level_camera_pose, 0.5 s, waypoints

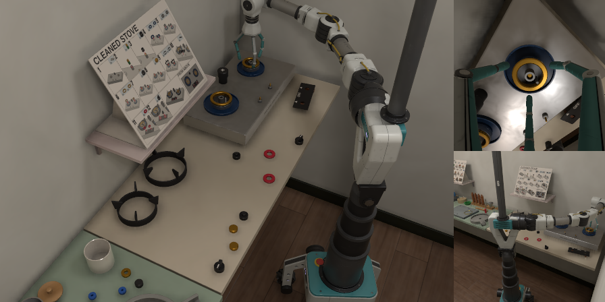R 108 1313 1930, 1 100 0, 94 -1 -33, 93, tips 0 -53 200, 46 27 200, -46 27 200. Base. Camera 1434, 0 70 71, 100 0 0
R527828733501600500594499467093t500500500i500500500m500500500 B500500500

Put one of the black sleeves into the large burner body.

R526821711500600500594500467047t500524500i479488500m521488500
